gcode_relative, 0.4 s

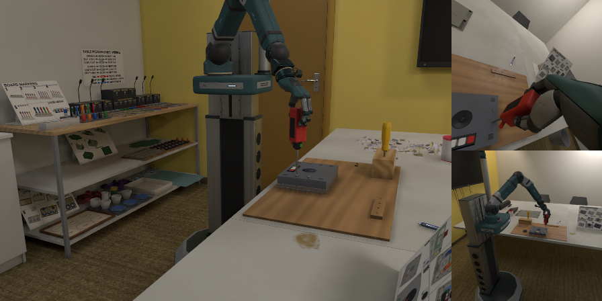R 466 471 236, 1 -2 -100, 65 76 -1, 36, tips 15 21 124, 24 72 125, 6 72 126. Base. Camera 1638 762 416, -88 -41 -22, -42 91 -1

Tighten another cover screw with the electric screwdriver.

G91 G1 X0.1 Y0.3 Z-4.0 A0.0 B0.0 C0.0 S20.7
